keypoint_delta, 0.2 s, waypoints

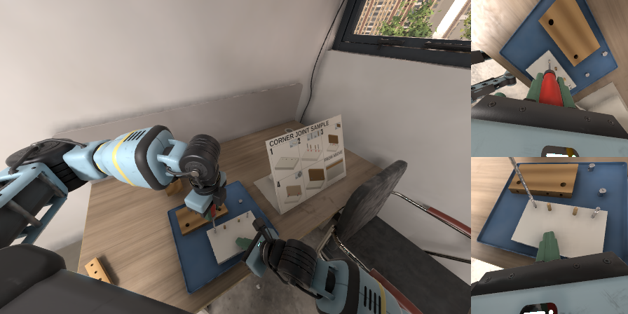R 16 543 205, -58 67 45, 60 -2 80, 0. L -69 413 240, -1 100 2, 43 -1 90, 27. Base. Camera 580, 0 65 76, 100 0 0

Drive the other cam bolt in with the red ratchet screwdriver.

R499506502502504498502504498 L500508501495501468503499528 B500500500
